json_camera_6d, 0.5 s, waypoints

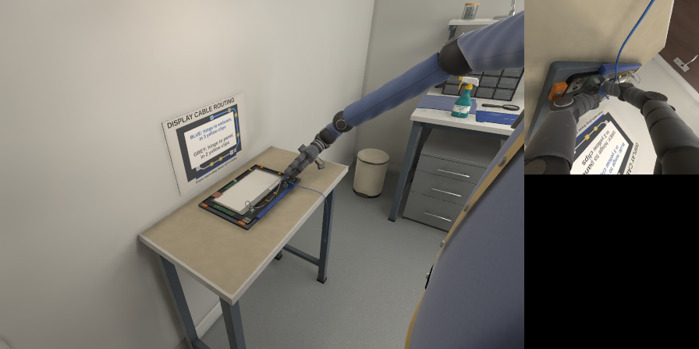R 101 10 1116, -70 67 -23, 13 -20 -97, 38, tips 0 -21 181, 15 -6 165, -15 84 179. Base. Camera 1468, -5 -85 -52
{"arm": {"position": [0.101, 0.010, 1.116], "rotation": [0.701, 0.711, -0.054, 0.129, -0.201, -0.971], "gripper": 0.038, "thumb": [0.000, -0.021, 0.181], "index": [0.015, -0.006, 0.165], "middle": [-0.015, 0.084, 0.179]}, "base": [0.000, 0.000, 0.000]}

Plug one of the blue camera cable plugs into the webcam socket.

{"arm": {"position": [0.100, 0.000, 1.115], "rotation": [0.697, 0.715, -0.053, 0.136, -0.204, -0.970], "gripper": 0.036, "thumb": [0.000, -0.020, 0.181], "index": [0.015, -0.004, 0.165], "middle": [-0.015, 0.084, 0.179]}, "base": [0.000, 0.000, 0.000]}
